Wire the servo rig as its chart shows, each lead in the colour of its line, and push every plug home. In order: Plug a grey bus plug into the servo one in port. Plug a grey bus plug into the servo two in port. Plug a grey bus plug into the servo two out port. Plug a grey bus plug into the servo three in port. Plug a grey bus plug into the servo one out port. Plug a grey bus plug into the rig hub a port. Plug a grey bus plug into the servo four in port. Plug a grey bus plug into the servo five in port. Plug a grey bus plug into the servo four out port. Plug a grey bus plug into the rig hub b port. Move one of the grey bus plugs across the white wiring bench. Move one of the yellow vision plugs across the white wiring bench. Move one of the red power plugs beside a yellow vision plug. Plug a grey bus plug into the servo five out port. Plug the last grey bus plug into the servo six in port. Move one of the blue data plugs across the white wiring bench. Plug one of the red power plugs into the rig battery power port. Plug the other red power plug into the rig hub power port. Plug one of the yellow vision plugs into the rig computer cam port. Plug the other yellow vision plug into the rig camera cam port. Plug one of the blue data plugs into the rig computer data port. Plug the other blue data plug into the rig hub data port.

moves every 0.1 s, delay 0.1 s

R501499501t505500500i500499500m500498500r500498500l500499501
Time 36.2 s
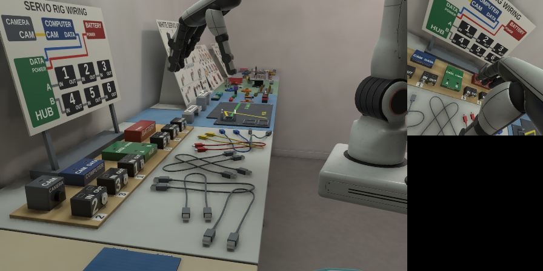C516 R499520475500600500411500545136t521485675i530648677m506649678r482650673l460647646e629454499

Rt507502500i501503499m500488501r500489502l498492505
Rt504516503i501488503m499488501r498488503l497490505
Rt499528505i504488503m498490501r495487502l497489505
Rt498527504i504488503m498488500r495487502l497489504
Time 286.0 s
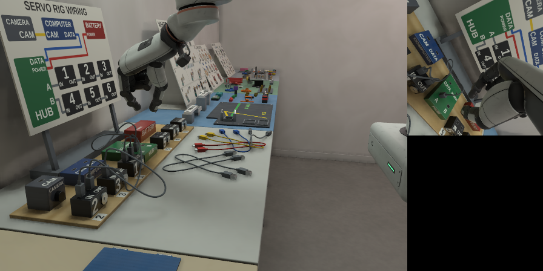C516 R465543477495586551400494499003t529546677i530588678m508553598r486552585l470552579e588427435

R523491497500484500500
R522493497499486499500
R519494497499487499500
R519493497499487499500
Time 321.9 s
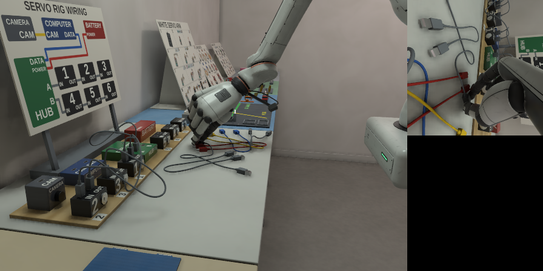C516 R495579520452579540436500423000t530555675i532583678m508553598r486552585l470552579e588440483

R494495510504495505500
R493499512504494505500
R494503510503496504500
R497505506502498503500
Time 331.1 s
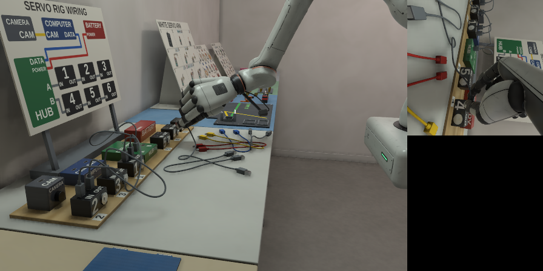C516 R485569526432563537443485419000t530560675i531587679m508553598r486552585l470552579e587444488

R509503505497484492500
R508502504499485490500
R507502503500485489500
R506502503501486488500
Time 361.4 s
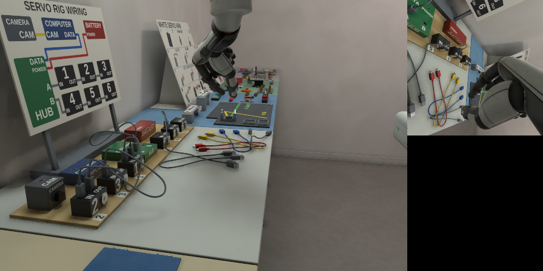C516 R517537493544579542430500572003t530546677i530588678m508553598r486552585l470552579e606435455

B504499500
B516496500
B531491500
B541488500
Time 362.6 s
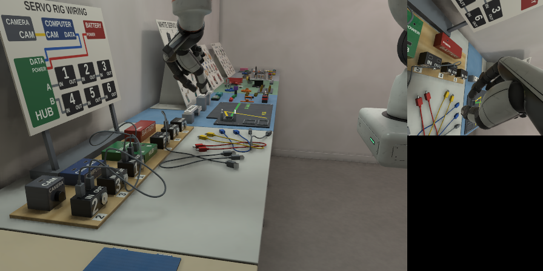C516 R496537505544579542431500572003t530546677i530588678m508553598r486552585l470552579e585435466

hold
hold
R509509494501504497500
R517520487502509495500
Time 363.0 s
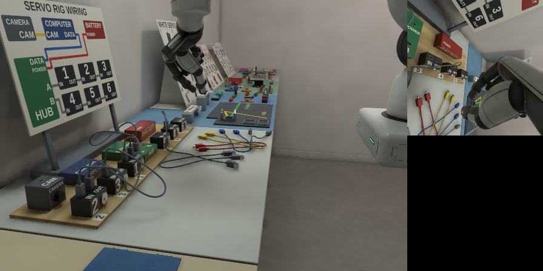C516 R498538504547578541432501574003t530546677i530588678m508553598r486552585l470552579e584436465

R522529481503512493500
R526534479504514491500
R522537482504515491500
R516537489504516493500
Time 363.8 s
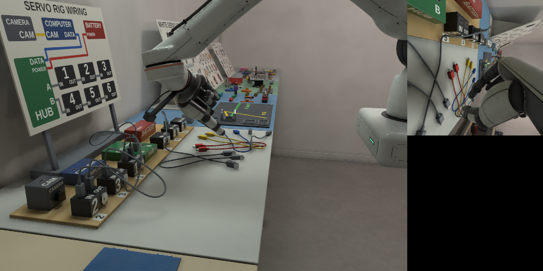C516 R511567493573565523469501595003t530546677i530588678m508553598r486552585l470552579e562461460

R501508501500504500500
hold
hold
R504506502501500496500
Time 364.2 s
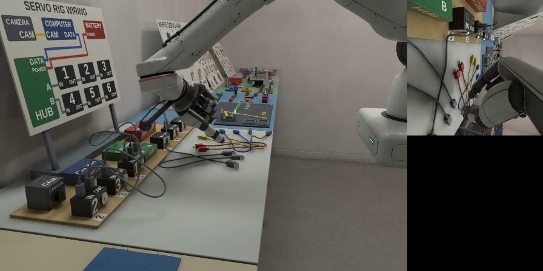C516 R511569493574565520473501596003t530546677i530588678m508553598r486552585l470552579e560464461

R508514502503499492500
R510520503503499489500
R509520502502499490500
R507520502502499493500
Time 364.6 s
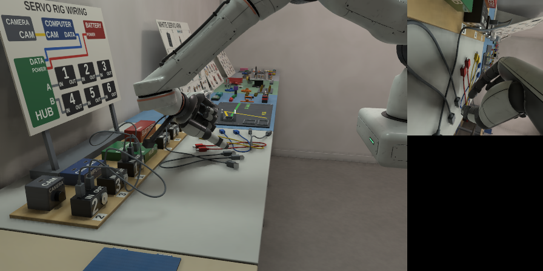C516 R514576494582553523472501596003t530546677i530588678m508553598r486552585l470552579e556474460

R504518502
R502510501
hold
hold
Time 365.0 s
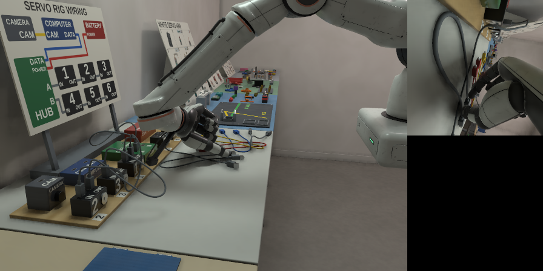C516 R515581494583550525471500596003t530546677i530588678m508553598r486552585l470552579e554479459

hold
R501500501
R501501501
hold
R501499501
hold
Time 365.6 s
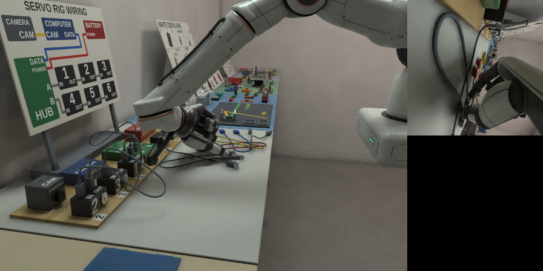C516 R515581494583551525472500596003t529545677i530588678m508553598r486552585l470552579e554479459

hold
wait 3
R502499500i501495499
Rt501500500
Rt500507499i500499499
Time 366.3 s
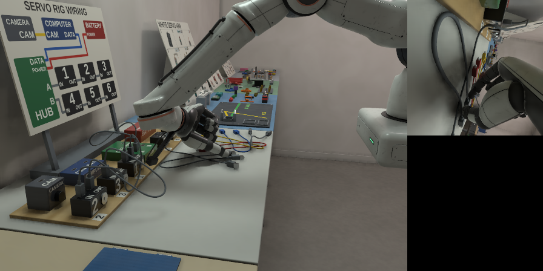C516 R515581494583551525471500596002t530545677i531585678m508553598r486552585l470552579e554478459

Rt499512497i499495498
Rt498512497i500495499
Rt499512496i501495498
Rt501512496
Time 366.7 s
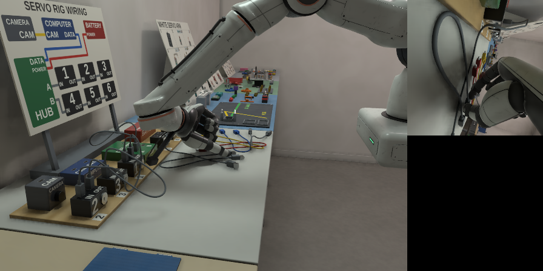C516 R515581494583551525471500596000t528552676i531585677m508553598r486552585l470552579e554478459

R501500501
Rt502509497i499494498
Ri499495499
Rt502509497
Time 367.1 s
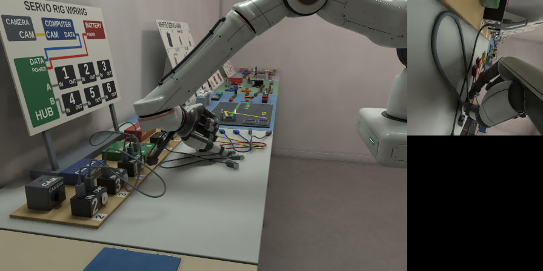C516 R515581494583551525471500596000t528554675i531586677m508553598r486552585l470552579e554479459

hold
hold
hold
R502501500506500502500
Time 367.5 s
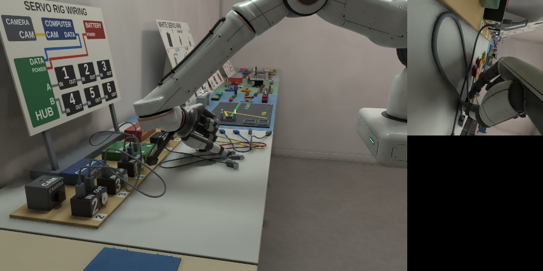C516 R515581494583551525471500596000t529554675i531586677m508553598r486552585l470552579e554479459

R502502498512500503500
R502502498509500502500
hold
hold
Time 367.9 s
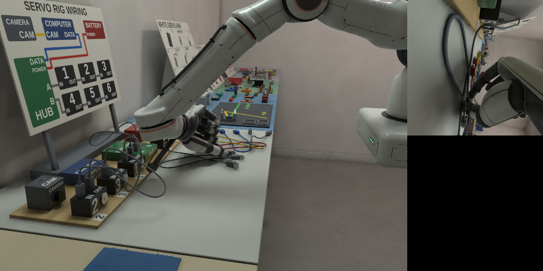C516 R515581494581550530472488595000t527555675i531587678m508553598r486552585l470552579e553481457

R501488502498499499500t506507498
R499477502496498498500t508507498
R497478502491495497500t507507498i499494499
R495488502487493495500t503507498i499495499
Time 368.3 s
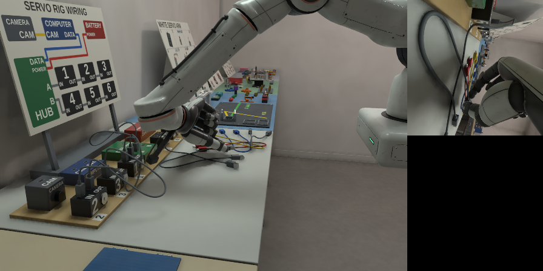C516 R514575494581550530468496595000t534555675i531587678m508553598r486552585l470552579e556475458

R495492502486492495500t499507498
R494492502486491496500t495506498
R494491502485490496500
R495492502485490497500
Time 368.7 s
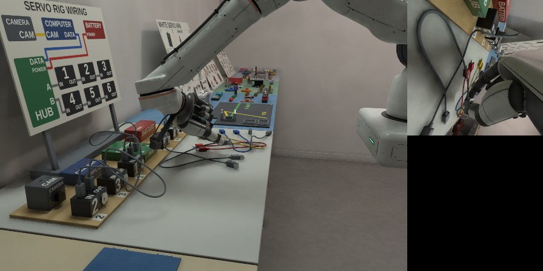C516 R511571495582549531456519588000t531555675i531588678m508553598r486552585l470552579e558468460

R495493502485490498500
R495492502486490499500
R494491502486489500500
R494491502486489500500
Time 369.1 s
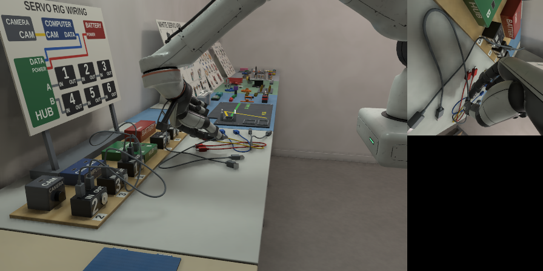C516 R508569495579552533444539573000t530555675i531588678m508553598r486552585l470552579e563459463

R495491502486489501500
R495492502486489502500
R494493502486489502500
R493494502487488503500
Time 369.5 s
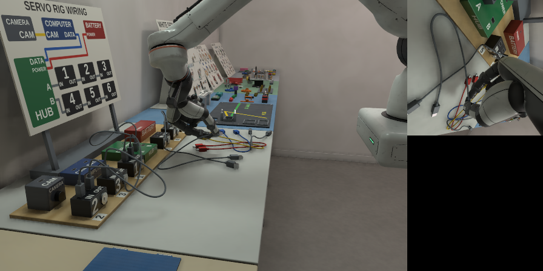C516 R506566496574558535434551555000t530555675i531588678m508553598r486552585l470552579e567453466

R492494502487488504500
R492494502488488505500
R492495502488488506500
R492494502488487507500
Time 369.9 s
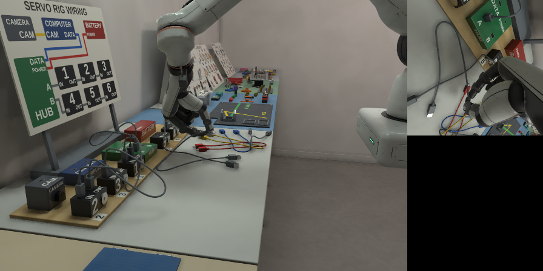C516 R500565496563569537422556528000t530555675i531588678m508553598r486552585l470552579e574444470

R492494502489487508500
R492494502490487508500
R492494502491487509500
R492494502492487510500
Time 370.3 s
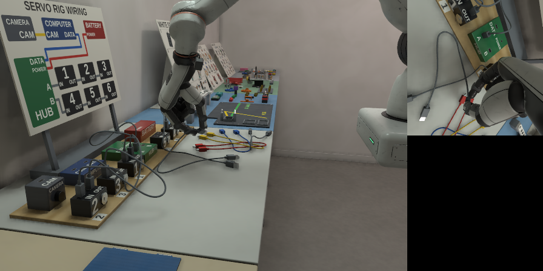C516 R495563497547580537413549503000t530555675i531588678m508553598r486552585l470552579e581438474

R492494502493487511500
R492494502494488512500
R492494502495488513500
R492494501496488513500
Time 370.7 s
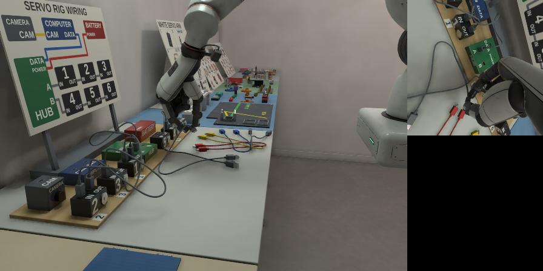C516 R490561497525589537408534482000t530555675i531588678m508553598r486552585l470552579e588433476

R492494501498489513500
R492495502500489514500
R492497501502489514500
R491498501503490514500
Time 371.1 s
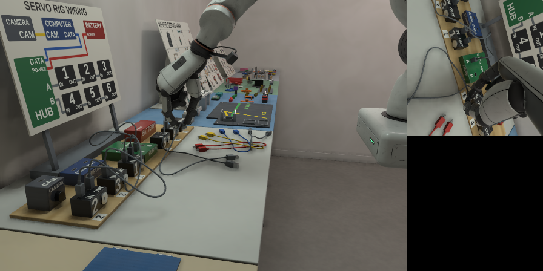C516 R485559498503592539407517467000t530555675i531588678m508553598r486552585l470552579e593430477

R493500501503493512500
R495500503504495509500
R496501503505496507500
R496501502505497506500
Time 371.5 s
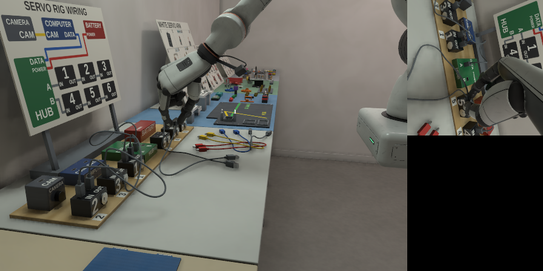C516 R480559499483588545410504458000t530555675i531588678m508553598r486552585l470552579e594429478

R494502501507496508500
R492503501510494511500
R491503502512494511500
R490504502513495510500
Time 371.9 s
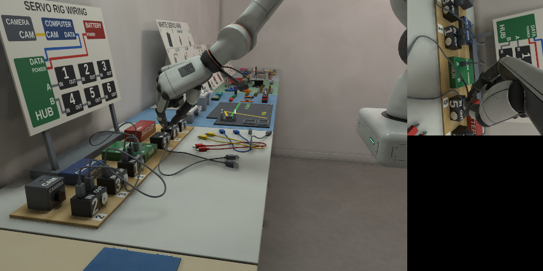C516 R476560500469579553412498452000t530555675i531588678m508553598r486552585l470552579e593430477

R490504501515496509500
R491504501516496509500
R492504502515497507500
R493505501513498505500
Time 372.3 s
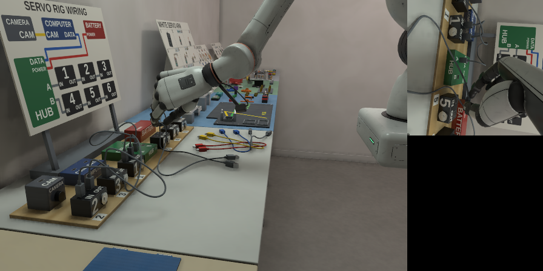C516 R470561502456559567416498446000t530555675i531588678m508553598r486552585l470552579e585435475

R496511500510499504500
R500520500506499503500
R506522500
R510518500
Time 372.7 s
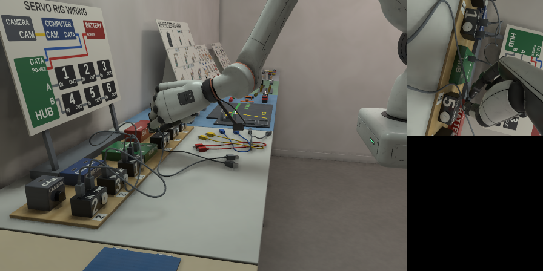C516 R469567502453551572416500445000t530555675i531588678m508553598r486552585l470552579e579440474

R509512499
R504507500
R503506500500500499500
hold
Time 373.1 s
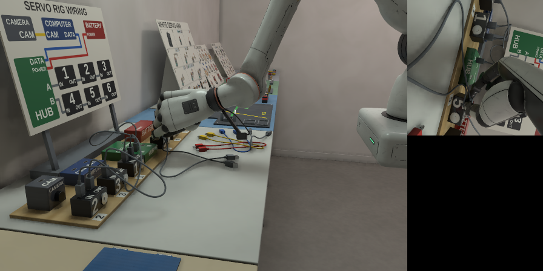C516 R471571502452550572417500445000t528555675i531588678m508553598r486552585l470552579e576443474

hold
hold
Rt500500501i499498500
Rt499518494i500489496
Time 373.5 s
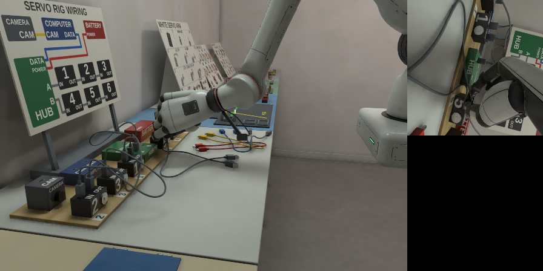C516 R471572502452550572417500445000t528555675i530587678m508553598r486552585l470552579e576443474

R501499501t499519494
hold
Rt503514495i499488496
Rt505513496i498486496
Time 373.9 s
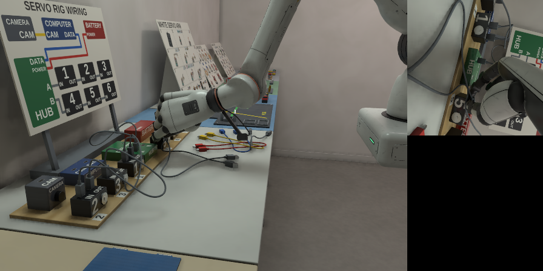C516 R471572502452550572417501445000t525560674i532589678m508553598r486552585l470552579e576443474

Rt507512496
Rt508513496
hold
hold
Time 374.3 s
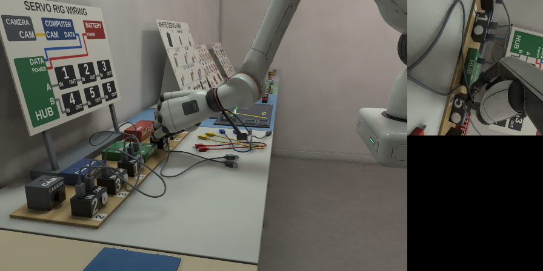C516 R471571502452550572417500445000t527559675i531589679m508553598r486552585l470552579e576442474

hold
R504490496499499500500
R507480492498498501500
R508481493495494502500
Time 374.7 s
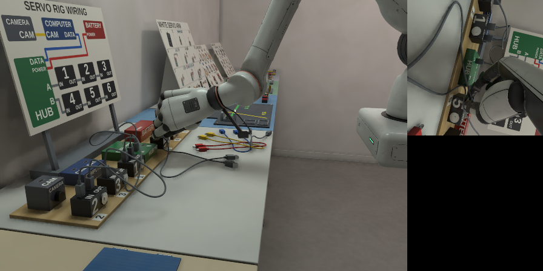C516 R472567500451551571418499443000t530558676i531590679m508553598r486552585l470552579e579439474

R506492497492490502500
R505497499490487501500
R506498498489486500500
R506497498489486499500
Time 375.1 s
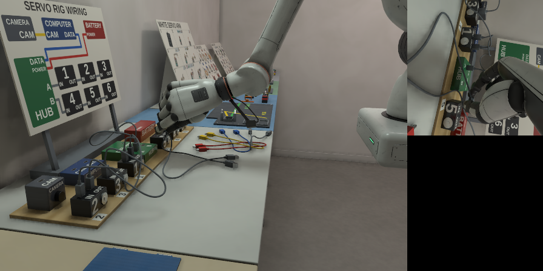C516 R474565497439558554429490431000t530558676i531590679m508553598r486552585l470552579e584436480

R505497497489486498500
R504497497490486496500
R504497498491485495500
R503497497493485493500
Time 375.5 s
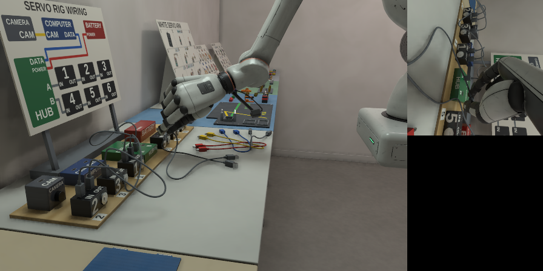C516 R475565494433568531444483419000t531558676i531590679m508553598r486552585l470552579e587435487

R503497497496484492500
R502497496498484492500
R502497496500485491500
R502497495502486490500
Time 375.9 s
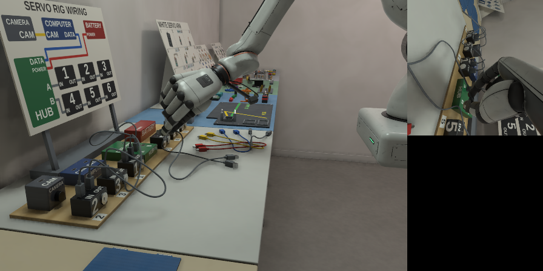C516 R476564492436575516460485409000t531558676i531590679m508553598r486552585l470552579e587436491

R501497495504487490500
R501499495505489491500
R500503496504491493500
R498515497503494495500
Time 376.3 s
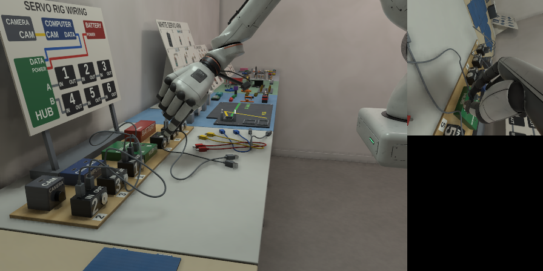C516 R477565489445583510478497403000t531558676i531590679m508553598r486552585l470552579e585437491

R497526499502497497500
R497527500
R497519501501500500500
R496510501
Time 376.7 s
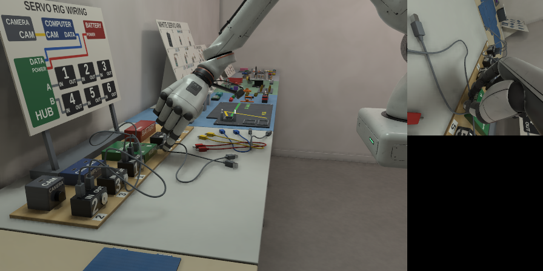C516 R475575489447584510480500402000t531558676i531590679m508553598r486552585l470552579e580442492

R495501501500500501500
R497495501500500502500
R497492502501500505500
R495492502501500506500
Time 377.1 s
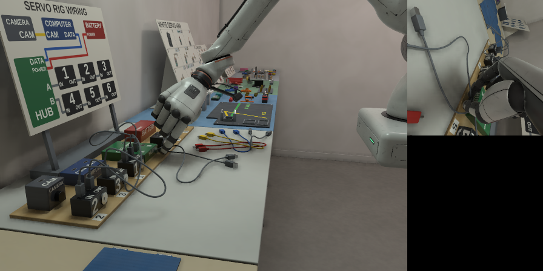C516 R474575489446583511481500402000t532558676i531590679m508553598r486552585l470552579e578444492

R494493502501500506500
R494494502502501506500
R495495502502501506500
R496497501501500505500
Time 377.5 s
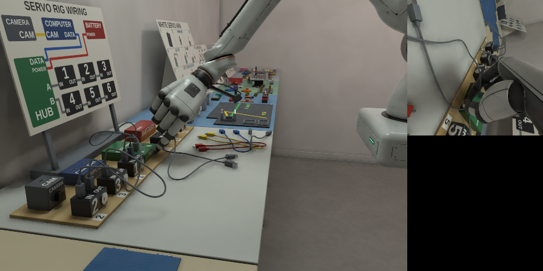C516 R471572490438577513480500402000t533558676i531589679m508553598r486552585l470552579e579443492

R497499501501500505500
R497499501501500506500
R497498501501500506500
R496498501501500506500
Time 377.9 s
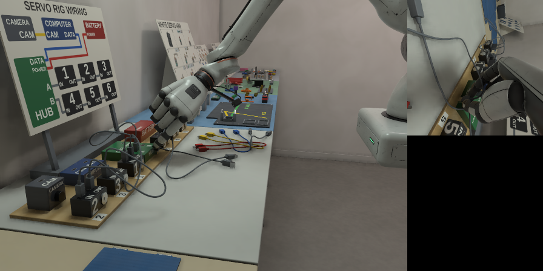C516 R469572490433573513480500402000t533558676i531589679m508553598r486552585l470552579e579443492

R498497501501500505500
R506488499501500504500
R514477497500500502500
R520470496
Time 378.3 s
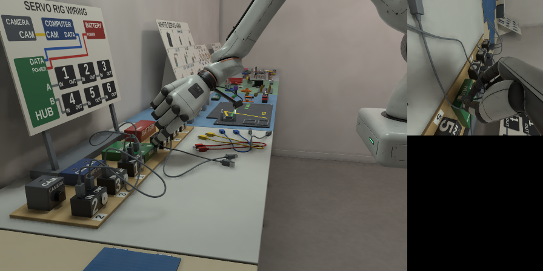C516 R470566489428568514480500402000t533560675i531588678m508553598r486552585l470552579e582439491

R521469497
R514472499498499498500
R504478502497498496500
R494487511496499494500
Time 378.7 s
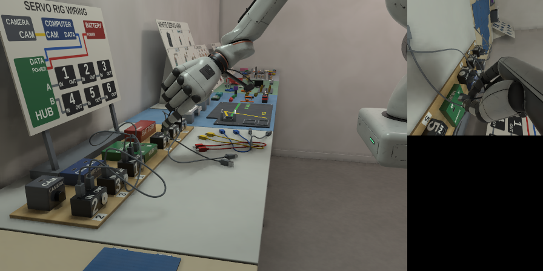C516 R476556489429570512481498402000t533560675i531588678m508553598r486552585l470552579e590433489

R489494519496499493500
R482497529497500490500
R478498536498500488500
R480498533499500488500
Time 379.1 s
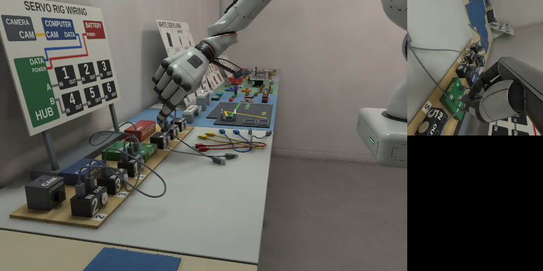C516 R470553498439579508482496402000t533560675i531588678m508553598r486552585l470552579e587436493

R485500524501501491500
R490506515502502494500
R495514507
R499518502501501499500
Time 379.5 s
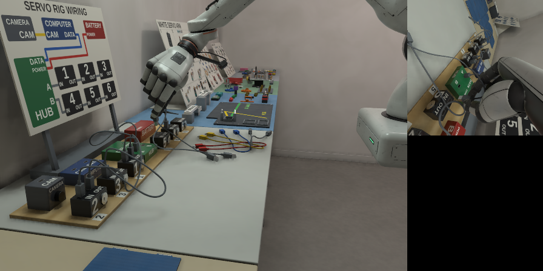C516 R464557508450586509481499402000t533560675i531588678m508553598r486552585l470552579e579446499

R501517500
R501509500
hold
hold
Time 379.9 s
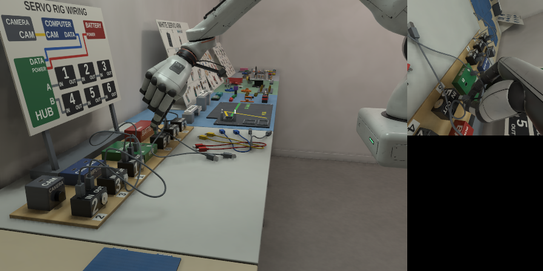C516 R464562508450586510480500402000t532560675i531588678m508553598r486552585l470552579e577448499

hold
R501500499
hold
hold
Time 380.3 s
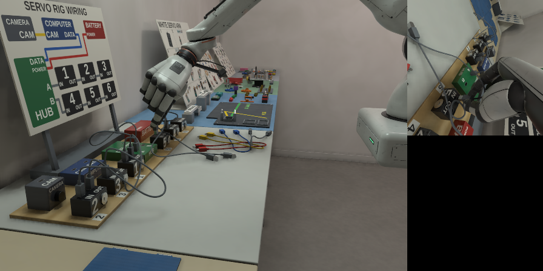C516 R464562508450586510480500402000t532560675i531588678m508553598r486552585l470552579e577448499

hold
hold
hold
hold
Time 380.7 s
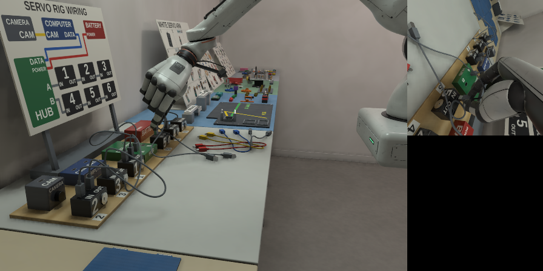C516 R464562508450586510480500402000t532560675i531588679m508553598r486552585l470552579e577448499

hold
hold
hold
hold
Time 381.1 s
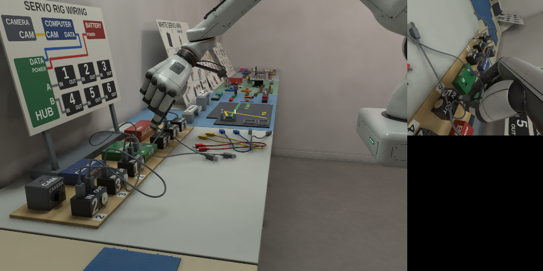C516 R464562508450586510480500402000t532560675i531589679m508553598r486552585l470552579e577448499

hold
R502500500501498503500
R503501500502496505500
R503501501502495506500
